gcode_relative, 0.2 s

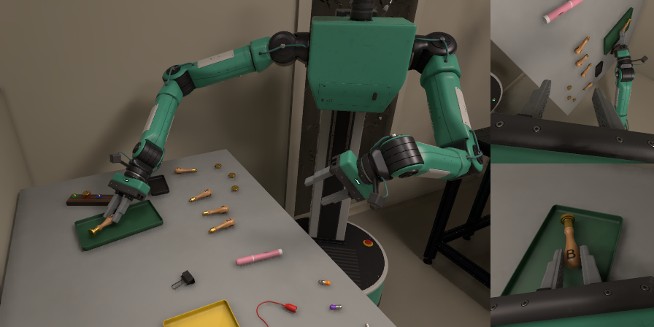R 632 -681 29, 75 -28 -60, -35 -94 -1, 23. L 627 -114 176, -19 -76 -62, 7 -64 77, 60. Camera 1377 -167 642, -87 -15 -47, -17 99 0

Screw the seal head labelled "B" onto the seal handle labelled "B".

T1 G91 G1 X-0.3 Y0.1 Z-4.7 A0.0 B0.0 C0.0 S0.1
T2 G91 G1 X0.1 Y0.8 Z0.6
